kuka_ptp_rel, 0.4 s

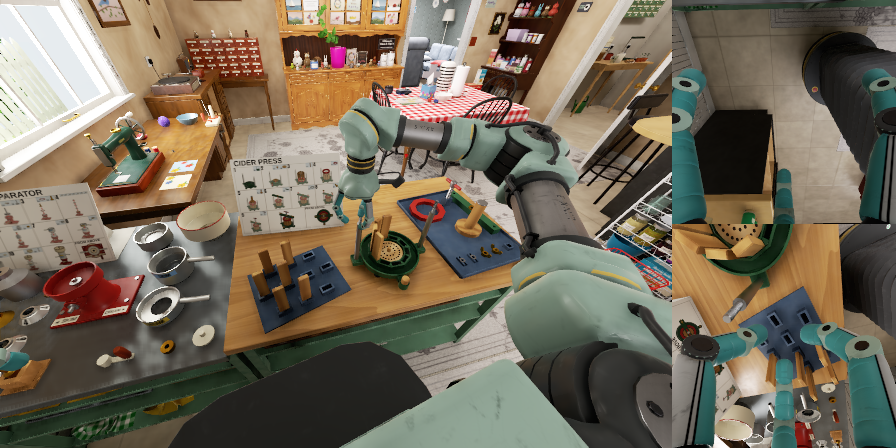R joints 97 46 -89 104 -123 116 73, 489 -241 276, 1 -1 -100, -59 80 -1, 36, tips 0 -26 147, 22 13 147, -22 13 147. L joints 102 80 -69 131 -126 148 -73, 293 379 363, 0 0 -100, 36 -93 0, 142, tips 0 82 147, 71 -41 147, -71 -41 147. Torso joints 429. Base. Head -22 43. Camera 102 -30 669, 68 -27 -69, -37 -93 0

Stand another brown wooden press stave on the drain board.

R: PTP_REL {A1 -4.41, A2 -10.11, A3 -2.71, A4 2.89, A5 -0.70, A6 -7.24, A7 -13.46}
R: GRIP(36.3)
